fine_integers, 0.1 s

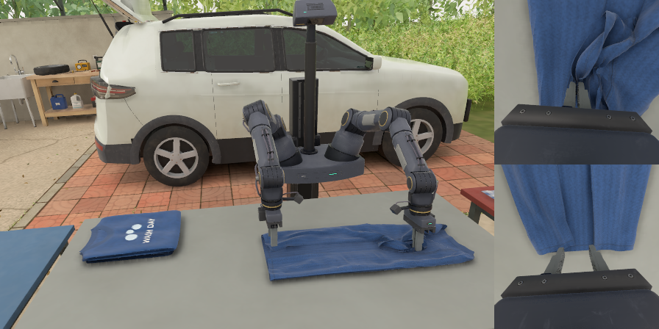R 635 -295 68, 0 0 -100, 100 1 0, 47. L 699 181 24, 12 0 -99, -99 -1 -12, 4. Base. Camera 1630 -439 747, -92 7 -38, 9 99 -5
63498,-29526,6844,-22145,-22280,69,4731,69873,18059,2434,-21642,21524,-1296,376,0,0,0

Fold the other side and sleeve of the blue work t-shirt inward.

63496,-29516,6848,-22153,-22270,68,4731,69841,18095,2632,-21656,21533,-1295,76,-10,15,-1
